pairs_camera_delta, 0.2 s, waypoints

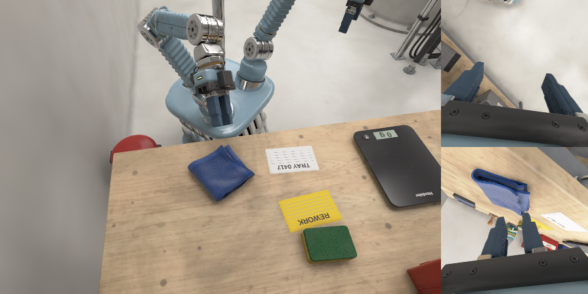R 4 -65 631, 19 98 7, 68 -18 71, 26. L 477 -462 935, 2 56 83, 60 -67 44, 94. Camera 1477, -3 -56 -83

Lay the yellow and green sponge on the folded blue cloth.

R: position x=+7 y=+12 z=-21 rotation rx=+5.0 ry=+17.2 rz=-2.3 grip=+12 | L: position x=+0 y=+0 z=+0 rotation rx=-0.1 ry=+0.0 rz=+0.0
